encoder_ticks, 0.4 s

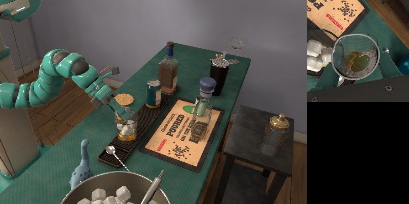R joints 27 21 -30 22 -35 -36 -67, 824 -165 164, 72 6 -69, 61 -55 58, 56. Torso joints 603. Camera 1197 -767 722, -33 75 -58, 90 42 4
2353,2284,1710,2297,1648,1642,1285,56,603

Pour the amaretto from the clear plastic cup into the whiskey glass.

2378,2295,1706,2279,1674,1645,1133,52,603
